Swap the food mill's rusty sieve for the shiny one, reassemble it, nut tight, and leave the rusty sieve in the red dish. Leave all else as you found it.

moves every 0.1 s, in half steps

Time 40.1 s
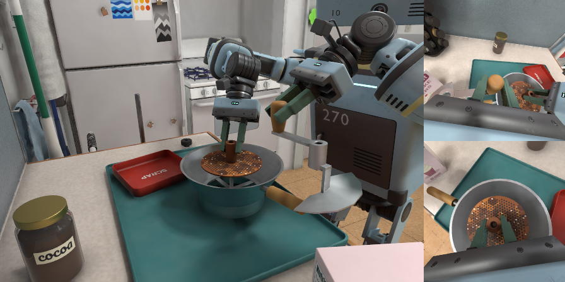C522 R511573412482585450406500535027e510523515 L530538373421557480475500597029e621552346

R495432504500502500500
R484426512498504501500
R460444527500508500500
R433476542500508500500
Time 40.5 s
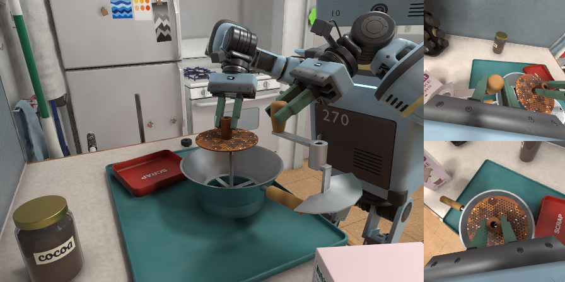C522 R507558415480585451407500538027e512518518 L530538373421557480475500597029e621552346

R416498552500508500500
R411504555500508500500
R411502555500508500500e496514544
R413502554500508500500e498512538
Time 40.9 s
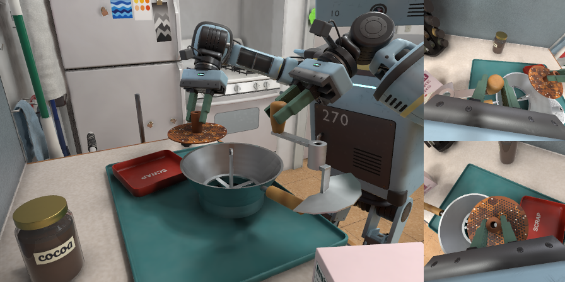C522 R490559425478585452409500543027e510522528 L529539373421557480475500597029e621552345

R413502554500508500500e498514534
R411502555500508500500e498516529
R411506555500508500500e498518525
R413506554501508502500e500514520
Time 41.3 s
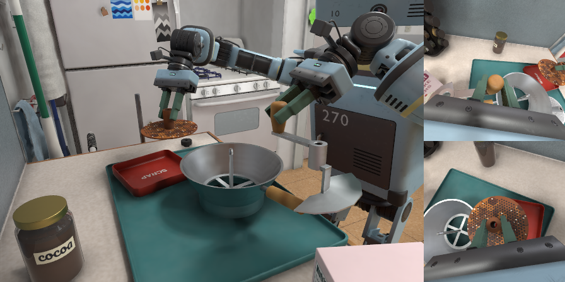C522 R468560438475585454412501548027e509526534 L529538373421557480475500597029e621553345

R423520549501508502500
R437544540500508500500
R456566525498508501500
R478576510498508501500
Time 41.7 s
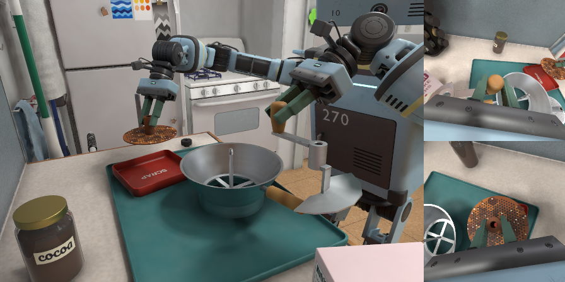C522 R454569447472585455415500553027e508531537 L529539373421557480475500597029e621552346

R494582505500508500500
R500584500500506500500
R502574499500506500500
R500558500e498516501
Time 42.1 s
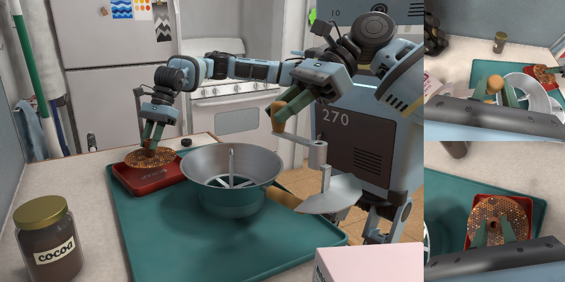C522 R453585447470585457418500557027e507538538 L530538373421557480475500597029e621552346

R500536500500502500500
hold
hold
hold
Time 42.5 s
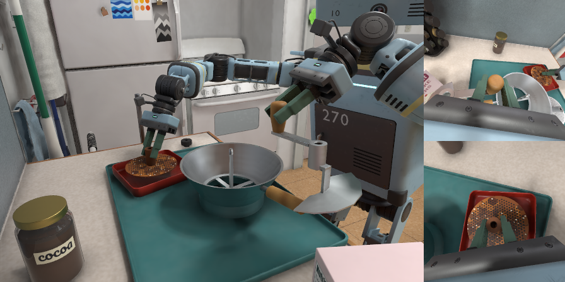C522 R453592447469585457419500559027e507539538 L529538373421557480475500597029e621552346

hold
R503502505
R507506510
R506516508
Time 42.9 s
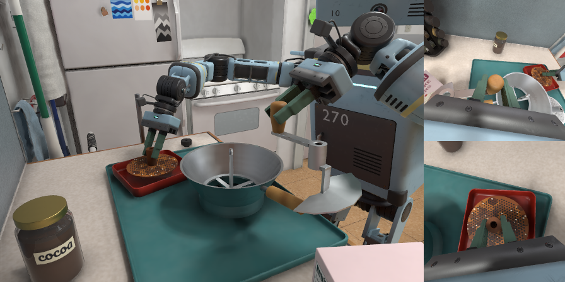C522 R454593448469585457419500558027e507540539 L529539373421557480475500597029e621552346

R502522504
R500524500
R500524500
R500522500
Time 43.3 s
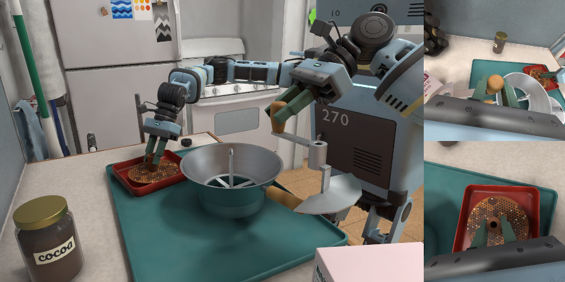C522 R454599449469585457419500558027e507542539 L529539373421557480475500597029e621552346

R500516500
R502508499
hold
hold
hold
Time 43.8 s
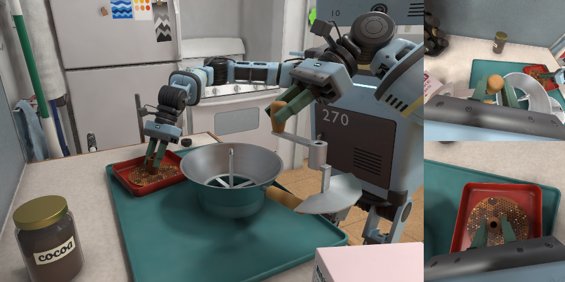C522 R454600448469585457419500558027e507543539 L530538373421557480475500597029e621552346

R500500500500500500526
hold
hold
hold
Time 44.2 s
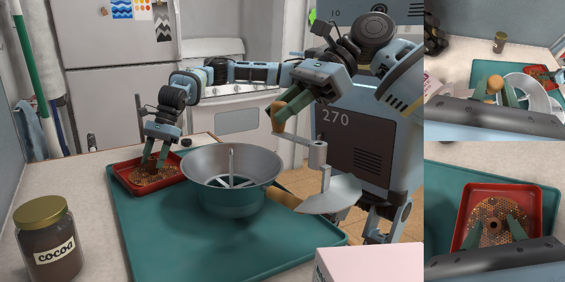C522 R454600448469585457419500558053e507543539 L530539373421557480475500597029e621552346

R501498502
R503480505
R506460508
R510440513
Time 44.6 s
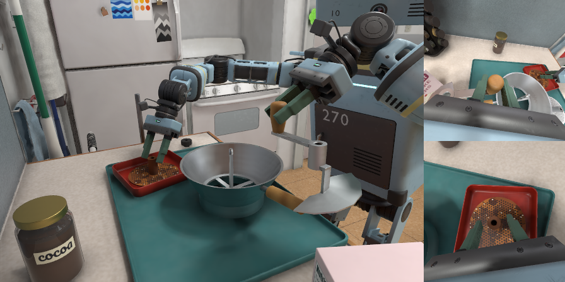C522 R454596449469585457419500559053e507541540 L529539373421557480475500597029e621552346

R519432518
R548450526e514474544
R578476534e520482561
R593492543e524492566
